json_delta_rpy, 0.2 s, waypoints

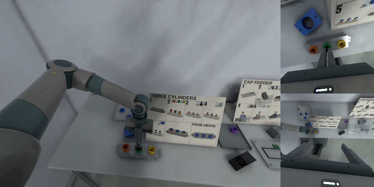R 488 -190 704, 0 0 -100, 0 -100 0, 128. L 421 90 80, -22 -1 -97, 5 -100 0, 7. Base. Camera 138 18 701, 73 16 -66, 22 -98 0

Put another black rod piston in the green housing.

{"right": {"position": {"x": -0.1, "y": -0.1, "z": 0.0}}, "left": {"position": {"x": 0.0, "y": 0.5, "z": -1.8}, "grip": 0.00}, "base": {"forward": 0.0, "left": 0.2, "turn_left": 0.0}}
